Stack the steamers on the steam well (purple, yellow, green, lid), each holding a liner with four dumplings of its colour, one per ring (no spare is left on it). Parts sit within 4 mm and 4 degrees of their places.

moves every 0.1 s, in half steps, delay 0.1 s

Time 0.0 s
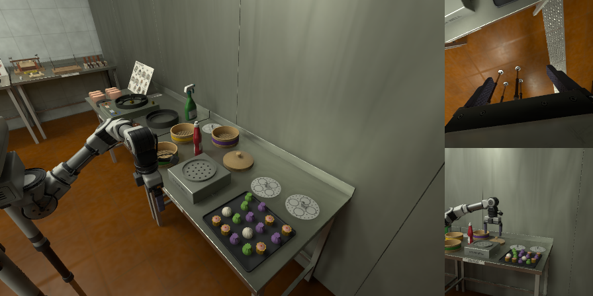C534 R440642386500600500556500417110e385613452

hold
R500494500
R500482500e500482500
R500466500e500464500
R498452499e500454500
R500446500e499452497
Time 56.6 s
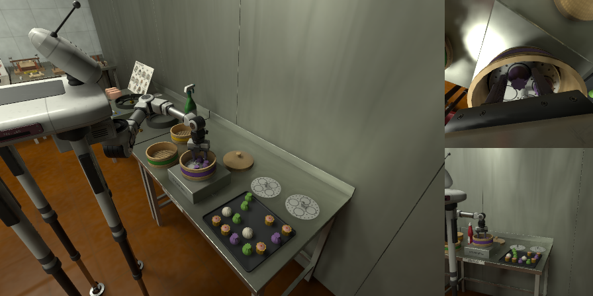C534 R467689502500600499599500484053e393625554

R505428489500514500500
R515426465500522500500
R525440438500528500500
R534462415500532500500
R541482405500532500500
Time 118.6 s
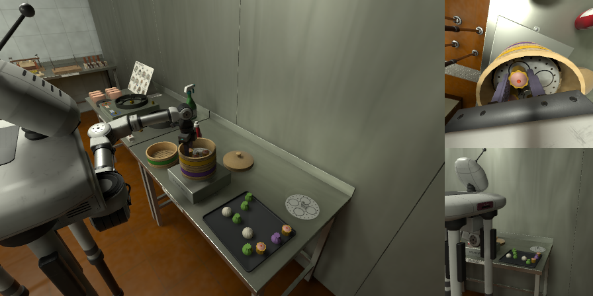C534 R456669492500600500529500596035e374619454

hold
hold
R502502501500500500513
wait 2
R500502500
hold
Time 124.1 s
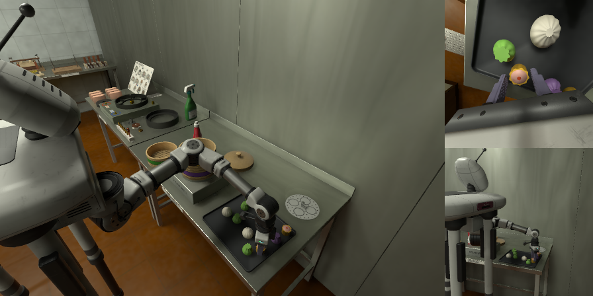C534 R536710383500600500529500596048e468631441

R500512500
R500506500
hold
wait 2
R500500500500500500487
hold
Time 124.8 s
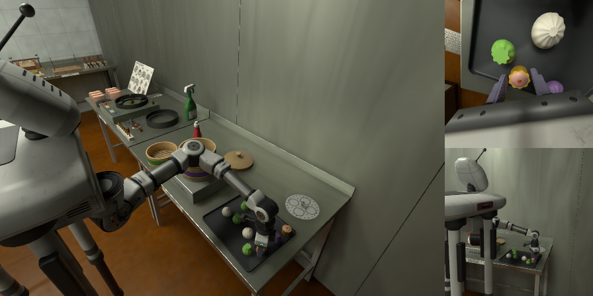C534 R536712383500600500529500596048e468632440

hold
hold
hold
hold
R500486500
R499468502
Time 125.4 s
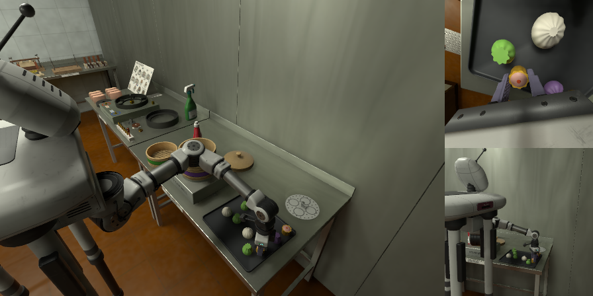C534 R536712383500600500529500596036e468632440

R497442505501502498500
R492420514500506500500
R480412535500508500500
R468416558500510500500
R459426573500510500500e429470543
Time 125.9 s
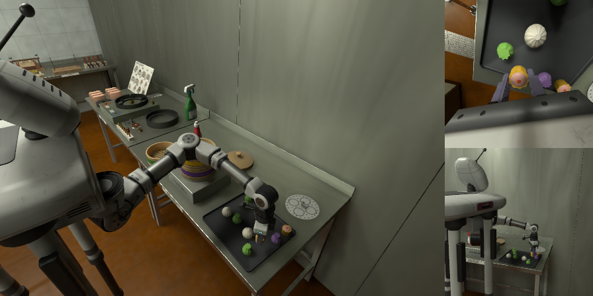C534 R534696387501600500532500595036e463624443

R452436581499510502500
R450444584499510502500
R450448587502510501500
R449450589502510501500
R449452589500510500500
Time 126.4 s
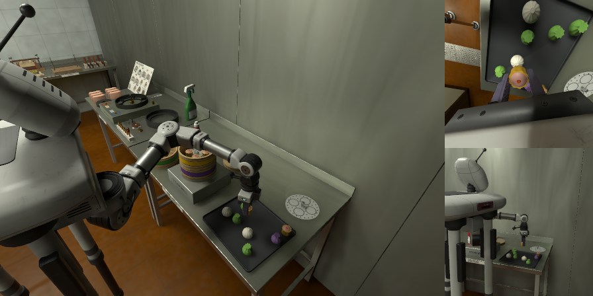C534 R522679408501600500541500591036e442616454

R448454588500510500500
R447456589499510502500
R448456590501510503500
R448456590502510501500
R448458590500512500500
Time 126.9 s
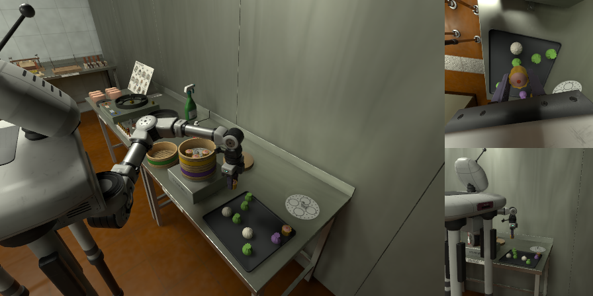C534 R508667432501600500550500587036e421613459

R447458592500510500500
R445462591500510500500
R445464591502510501500
R446466594502510501500
R445470595501510503500
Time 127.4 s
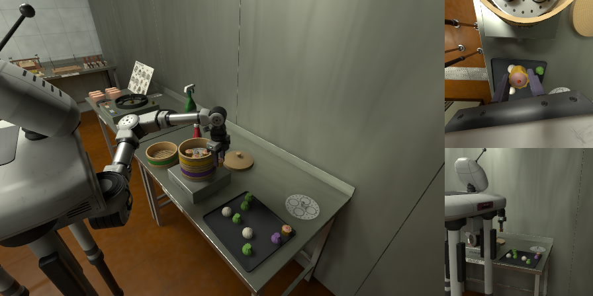C534 R494656457501600500558499581036e403612459

R445476595499510502500
R445482595500510500500
R442492596501510498500
R442502596502510501500
R445518595502512501500
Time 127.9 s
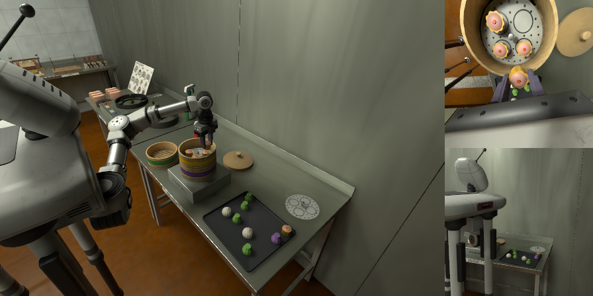C534 R479650482501600500566500575036e394613459

R450534587502512501500
R463556562500510500500
R480570535500508500500
R494564513
R500548504
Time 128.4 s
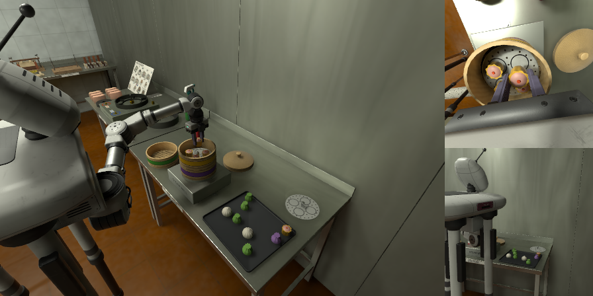C534 R468661502501600499573500569036e389621460

R500534500
R500524500
R501516498
R501510498
hold
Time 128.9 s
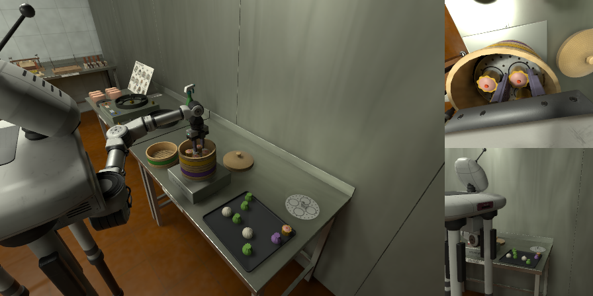C534 R468669502500600500573500568036e388625460

hold
R500502500500500500512
hold
hold
hold
R500502500
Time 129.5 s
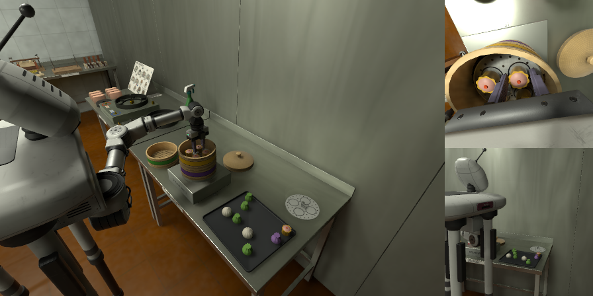C534 R468670502501600500573500568048e388625460

hold
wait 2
R500488500
R500474500
R496450500500494500500
R488434500500486500500
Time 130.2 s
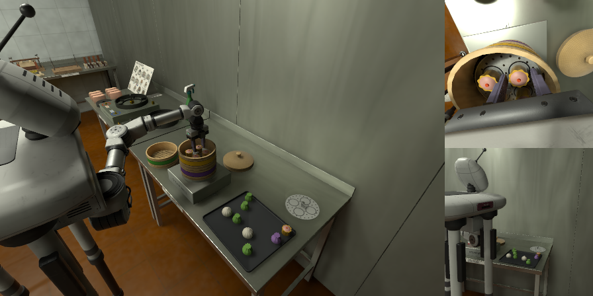C534 R468668502501600500573500568048e388624460

R464434497500476500500
R440448493500470500500e453460477
R420470492500466500500e433458468
R409488490500464500500e423472464
R405502490499464502500
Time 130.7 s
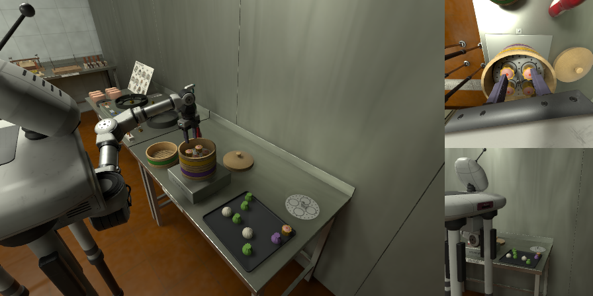C534 R456654501501600500556499583048e379614455

R407510491500464500500
R409520490500464500500
R410528489500464500500
R412536490499464502500
R415542492497464501500
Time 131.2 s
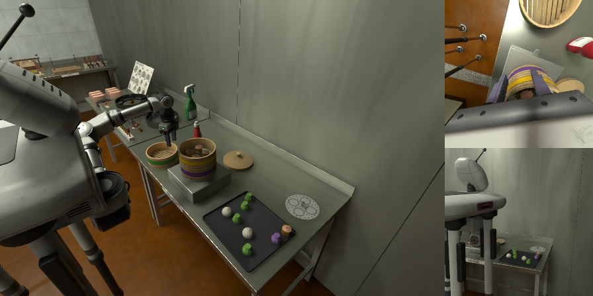C534 R434657499501600501529499596048e359614445

R420550492498464499500
R427556492500464500500
R443560493500468500500
R464558497500474500500
R482546498499482502500
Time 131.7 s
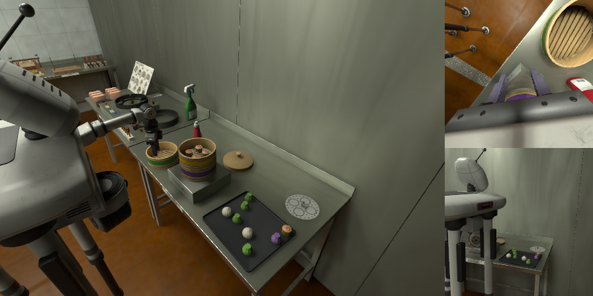C534 R411671496501600500493500600048e345620434

R496530500499488502500
R498514499500494500500
hold
hold
hold
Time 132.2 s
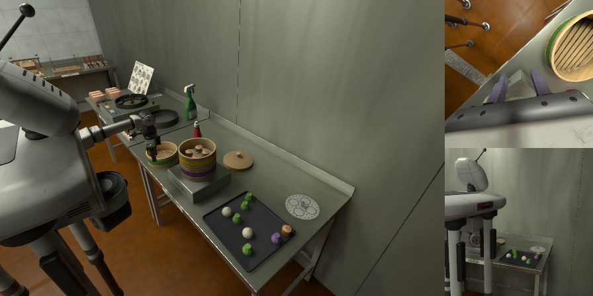C534 R409678496500600500483500598048e343623433

B500501500
B503506500
B509514500
R501502503 B515524500
B519531500
B520533500
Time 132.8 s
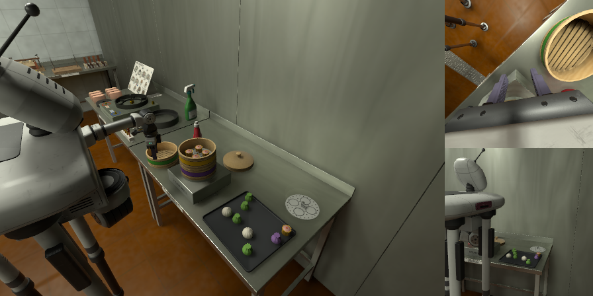C534 R409678502500600500483500599048e342623440

B519532501
B516527501
B512518500
B505508500
hold
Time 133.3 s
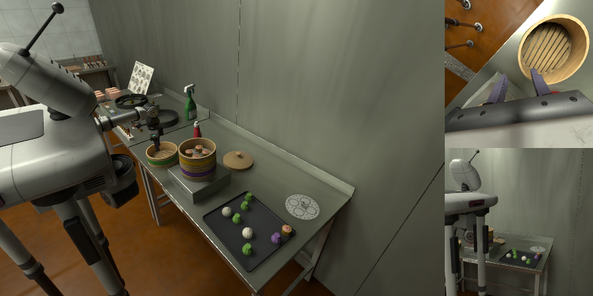C534 R408679521501600500483500598048e342623458

hold
hold
hold
hold
hold
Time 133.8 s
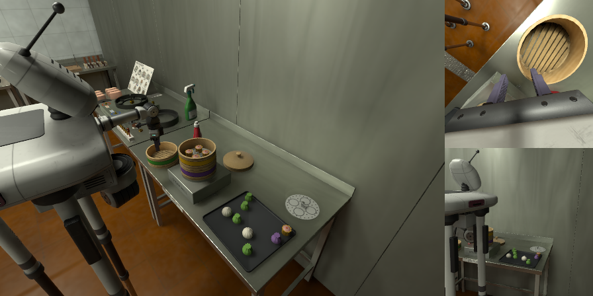C534 R408678520500600500483500598048e342623458

R501516498500500500485
R503534499
R504544500
R503546499
R503548499
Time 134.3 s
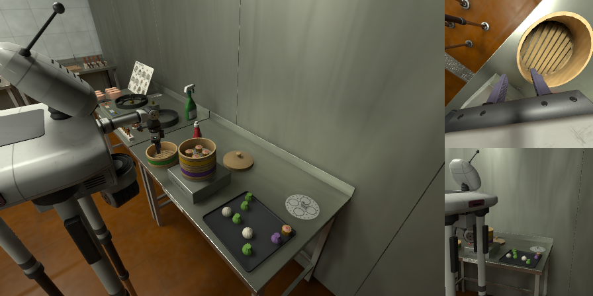C534 R408683520500600500483500598048e341626458

R503548499
R500546500
R500544500
R500542500
R500538500
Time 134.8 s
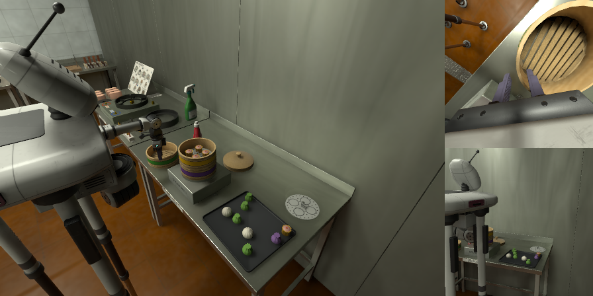C534 R408696520500600500483500598033e341632459

R500532500
R500526500
R500518500
R500512500
R500506500
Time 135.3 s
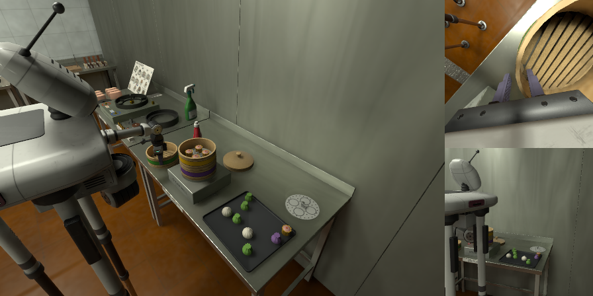C534 R409704520500600500483500598033e341635460

hold
hold
R500500500500500500467
hold
hold
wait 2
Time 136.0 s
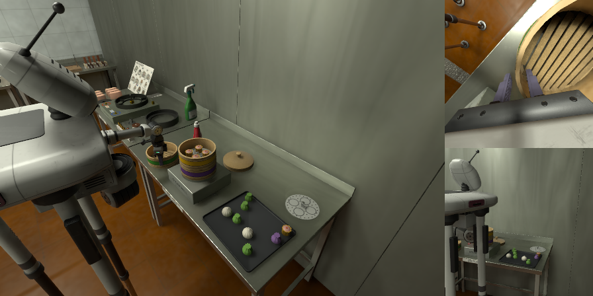C534 R409705520500600500483500598023e341636460

hold
hold
hold
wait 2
R500486500
R500468500
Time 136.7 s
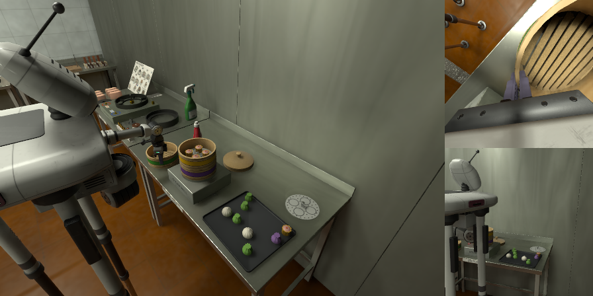C534 R409705520500600500483500598005e341636460

R503440499502506501500
R505414496502512501500
R508396491502520501500
R512390484500524500500
R519390477500526500500
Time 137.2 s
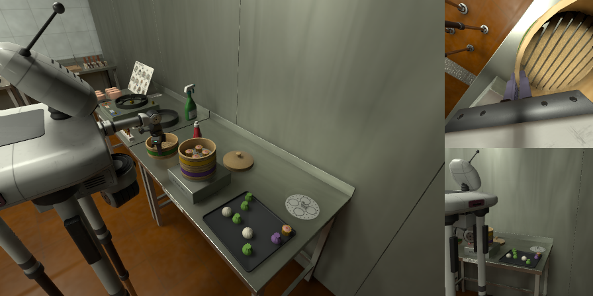C534 R410685519500600500494500600005e342627459

R524392473500526500500
R529394469500526500500
R533396466500524500500
R537400464503524499500
R540402459501526498500
